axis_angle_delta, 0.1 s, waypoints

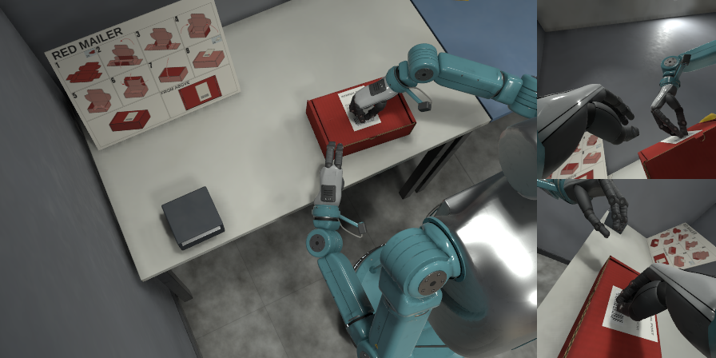R 470 55 867, -7 4 -100, 35 94 1, 0, tips 14 39 124, 22 51 126, 4 49 124. L 395 180 921, 75 -56 -35, -40 3 -91, 14, tips 16 -32 125, 21 -61 125, 5 -61 125. Base. Camera 10 547 2122, 31 -15 -94, -43 -90 0

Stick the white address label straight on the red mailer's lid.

right position: 0.0 -0.2 -0.7; rotation: -0.90 0.44 -0.01 0.6; thumb: 0.1 -0.1 0.1; index: 0.0 0.8 0.1; middle: 0.0 0.7 0.2
left position: 0.1 0.2 0.0; rotation: 0.34 -0.03 0.94 0.8; gripper: 1.7; thumb: -0.1 0.2 0.0; index: 0.0 -0.3 0.0; middle: 0.0 -0.3 0.0
base: 0.0 -0.1 0.0
